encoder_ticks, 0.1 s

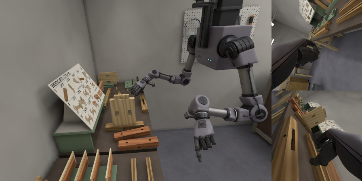R joints 2 9 109 53 -56 -70, 549 -189 883, 61 15 -78, 38 81 45, 54, tips 15 12 124, 24 81 126, 5 81 126, -14 82 122, -35 82 109. L joints -16 21 119 -36 -91 47, 325 497 903, -19 46 -87, -64 -73 -25, 0, tips 32 -78 95, 26 -110 121, 5 -40 64, -11 -37 59, -27 -36 55. Torso joints 624. Base. Camera 652 923 1416, -8 -91 -40, -99 12 -5
2076,2153,3293,2651,1416,1250,54,15,12,124,24,81,126,5,81,126,-14,82,122,-35,82,109,1869,2290,3399,1641,1010,2577,0,32,-78,95,26,-110,121,5,-40,64,-11,-37,59,-27,-36,55,624,0,0,2048

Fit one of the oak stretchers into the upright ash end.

2118,2156,3253,2636,1390,1323,54,15,12,124,24,81,126,5,81,125,-14,81,122,-36,81,109,1871,2290,3399,1641,1010,2577,0,32,-78,94,27,-110,121,5,-40,64,-11,-37,59,-27,-36,55,624,0,0,2048
